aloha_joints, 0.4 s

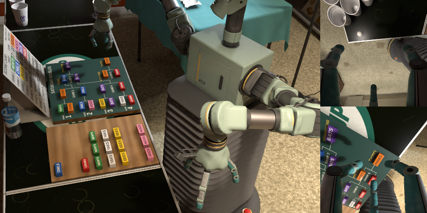R joints 56 122 -83 92 -95 77 -28, 119 -717 835, 4 -4 -100, -90 43 -5, 60, tips 0 -38 146, 33 19 146, -33 19 146. L joints 131 50 -116 84 -108 123 -102, 496 364 1044, 0 0 -100, 0 -100 0, 142, tips 0 82 147, 71 -41 147, -71 -41 147. Torso joints 244. Base. Camera 1122 836 1928, -52 -57 -63, -76 65 5
[2.279, 0.866, -2.028, 1.463, -1.888, 2.141, -1.786, 1.00, 0.000, 0.082, 0.147, 0.071, -0.041, 0.147, -0.071, -0.041, 0.147, 0.983, 2.131, -1.442, 1.602, -1.652, 1.343, -0.497, 0.42, 0.000, -0.038, 0.146, 0.033, 0.019, 0.146, -0.033, 0.019, 0.146, 0.244, 0.000, 0.000, 0.000]

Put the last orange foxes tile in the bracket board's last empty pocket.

[2.280, 0.867, -2.028, 1.463, -1.888, 2.142, -1.786, 1.00, 0.000, 0.082, 0.147, 0.071, -0.041, 0.147, -0.071, -0.041, 0.147, 0.967, 2.129, -1.409, 1.590, -1.651, 1.370, -0.510, 0.42, 0.000, -0.038, 0.146, 0.033, 0.019, 0.146, -0.033, 0.019, 0.147, 0.243, 0.000, 0.000, 0.000]
